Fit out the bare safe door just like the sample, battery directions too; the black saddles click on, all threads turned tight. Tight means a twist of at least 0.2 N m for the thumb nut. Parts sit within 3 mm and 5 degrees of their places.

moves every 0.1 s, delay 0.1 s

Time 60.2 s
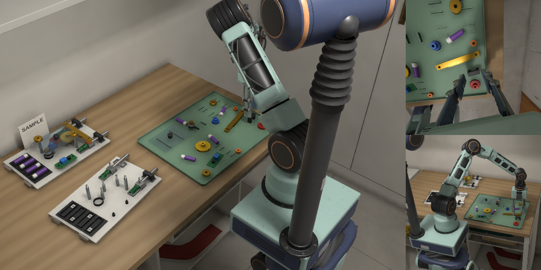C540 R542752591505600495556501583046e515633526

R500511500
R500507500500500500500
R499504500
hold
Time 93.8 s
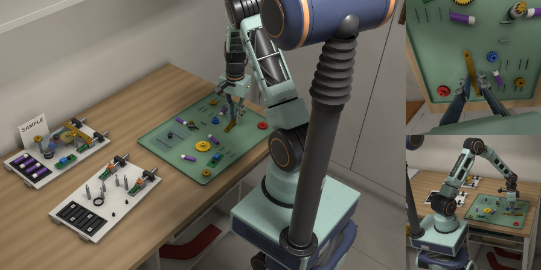C540 R527759588504600505414500551017e526625525

hold
hold
R500498500
R500491500
R498481498500501500500
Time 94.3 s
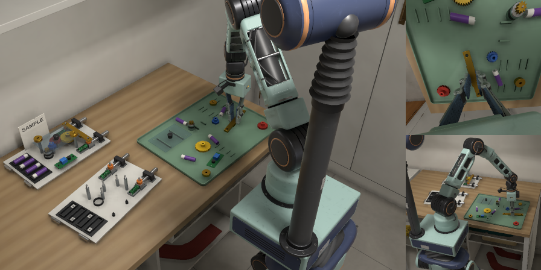C540 R527757588504600505414500551016e526624524

R487473490500507500500
R474470479500513500500
R462477469500519500500e477486465
R456486463500523500500
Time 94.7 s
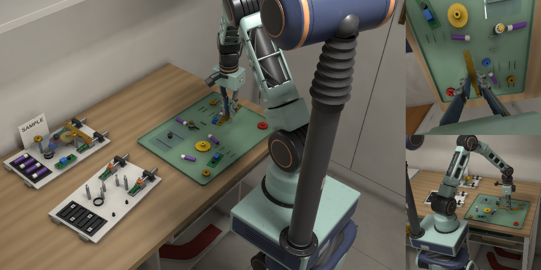C540 R517746580504600505425500566016e521617512

R453491461500525499500
R453493461500525499500
R451493461500525500500
R452494461499525500500e478500469
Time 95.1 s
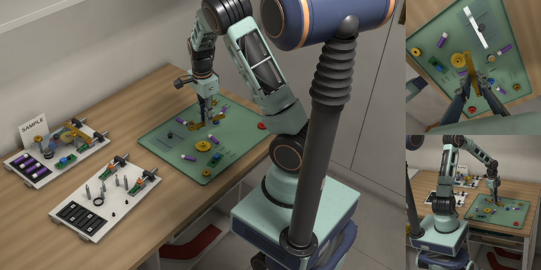C540 R496743562507600503455500589016e511615497

R453494461500526501500e479502469
R452494461500526501500e481502470
R452493460500525500500
R453493462500525500500
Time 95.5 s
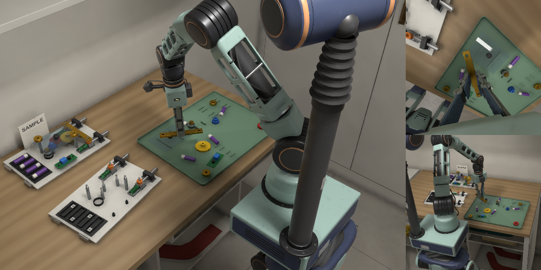C540 R475740544507600500492500600016e502616483

R452493462500525500500
R452493462500525501500
R452495461500525501500e484511473
R453497461500525501500e483514474
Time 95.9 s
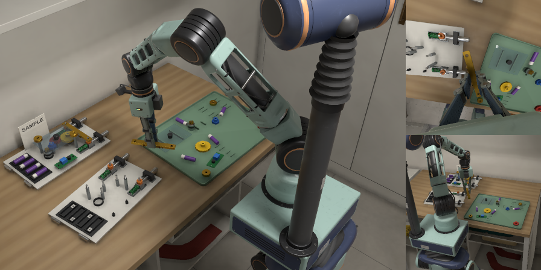C540 R454737527507600498530500595016e495619471

R455505463500524500500e482518478
R463514470500520500500e482519484
R477519482500512501500e486516492
R493518494
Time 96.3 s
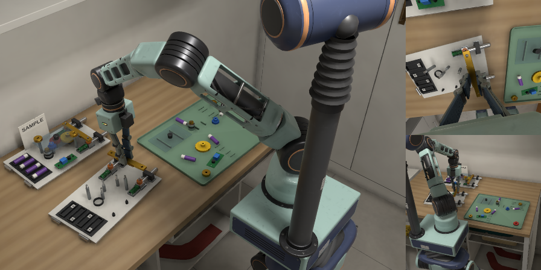C540 R438742513507600496555499583016e487627463

R500510500
R501503502
hold
hold
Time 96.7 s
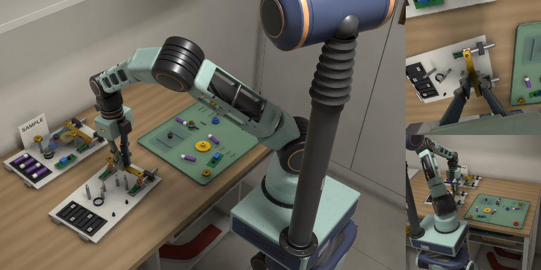C540 R438745513506600496556500583016e487628464

R500499500
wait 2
R500500500
R499502500
R498504500499500500500
R498504501
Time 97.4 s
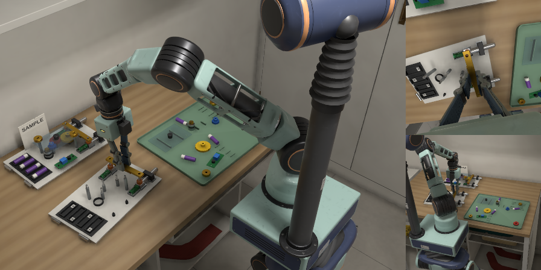C540 R437746513506600495556501583016e486629464

R499504501
R500504500
R501505500
R501505500
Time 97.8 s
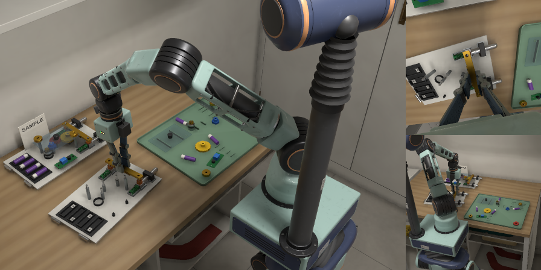C540 R437748513506600495556501583016e485630465

R500504500
R500504500
R500504500
R500505500
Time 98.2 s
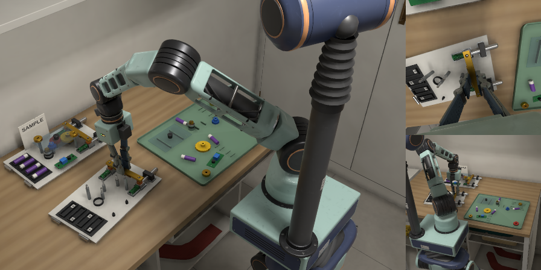C540 R437750513506600495556501583016e484631465

hold
R500501500
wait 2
R500501499500500500510
hold
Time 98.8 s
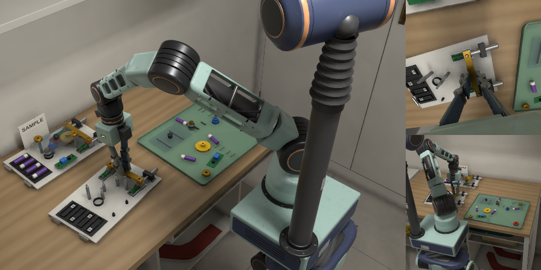C540 R437751513505600495556501583016e484631465

hold
hold
R500495501
R500486501
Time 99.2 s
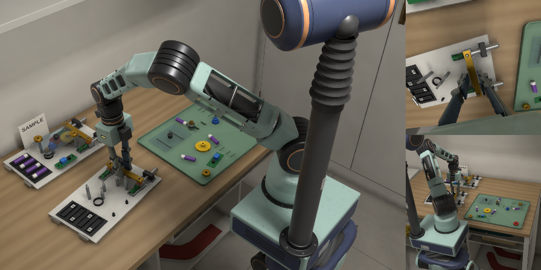C540 R437751513506600495556501583027e484631465

R505478506501498501500
R515474518501495501500
R526478532500491501500e515483514
R534490543499488501500e512488523
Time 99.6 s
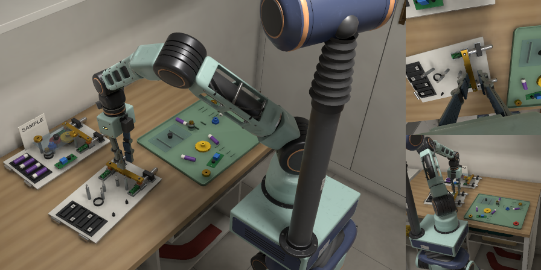C540 R441741519504600496551501586027e490624468

R539499548500486501500e511492529
R540503549500485501500e510495532
R541504549500484501500e510497534
R540505549500485501500e511499534
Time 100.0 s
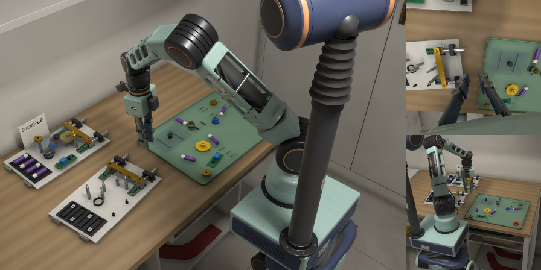C540 R458741540503600497531502595027e495622482

R539505549501485501500e511501534
R540505549501485501500e512503535
R539506548500485501500e513506536
R540508549501485501500e514509538
